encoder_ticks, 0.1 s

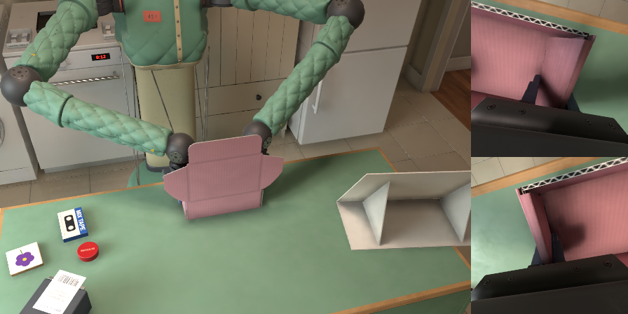R joints 84 26 -98 91 84 -79 63, 815 -18 18, 0 -1 -100, -5 100 -1, 9. L joints 103 38 -125 98 98 -59 57, 804 200 22, 0 -5 -100, -5 100 -5, 36. Torso joints 722. Base. Camera 1851 -89 1092, -74 17 -66, 20 98 3
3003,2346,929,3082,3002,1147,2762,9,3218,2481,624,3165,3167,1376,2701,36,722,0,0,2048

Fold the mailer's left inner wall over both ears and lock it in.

3004,2345,929,3082,3002,1146,2763,0,3217,2486,622,3165,3167,1378,2696,0,720,0,0,2048
